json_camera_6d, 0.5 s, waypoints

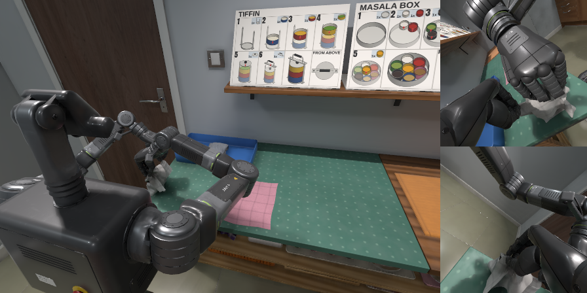R -306 110 961, -7 81 59, -95 -23 20, 0, tips 16 33 124, 22 46 124, 5 46 125, -12 47 122, -28 49 110. L -264 54 1037, 21 84 50, -93 1 36, 0, tips 15 -36 123, 20 -45 124, 4 -44 124, -13 -47 122, -28 -49 109. Base. Camera 1509, -7 -83 -55
{"right": {"position": [-0.306, 0.110, 0.961], "rotation": [-0.296, 0.544, -0.785, -0.953, -0.226, 0.203], "gripper": 0.000, "thumb": [0.016, 0.033, 0.124], "index": [0.022, 0.046, 0.124], "middle": [0.005, 0.046, 0.125], "ring": [-0.012, 0.047, 0.122], "little": [-0.028, 0.049, 0.110]}, "left": {"position": [-0.264, 0.054, 1.037], "rotation": [-0.296, 0.546, -0.784, -0.932, 0.015, 0.363], "gripper": 0.000, "thumb": [0.015, -0.036, 0.123], "index": [0.020, -0.045, 0.124], "middle": [0.004, -0.044, 0.124], "ring": [-0.013, -0.047, 0.122], "little": [-0.028, -0.049, 0.109]}, "base": [0.000, 0.000, 0.000]}

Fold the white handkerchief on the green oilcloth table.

{"right": {"position": [-0.376, 0.060, 1.016], "rotation": [-0.277, 0.549, -0.788, -0.942, -0.316, 0.111], "gripper": 0.000, "thumb": [0.016, 0.048, 0.119], "index": [0.020, 0.037, 0.120], "middle": [0.005, 0.041, 0.122], "ring": [-0.012, 0.047, 0.122], "little": [-0.028, 0.050, 0.110]}, "left": {"position": [-0.340, 0.004, 1.094], "rotation": [-0.164, 0.591, -0.790, -0.941, 0.148, 0.305], "gripper": 0.000, "thumb": [0.017, -0.048, 0.119], "index": [0.020, -0.037, 0.120], "middle": [0.004, -0.042, 0.122], "ring": [-0.013, -0.047, 0.122], "little": [-0.028, -0.050, 0.109]}, "base": [0.000, 0.000, 0.000]}
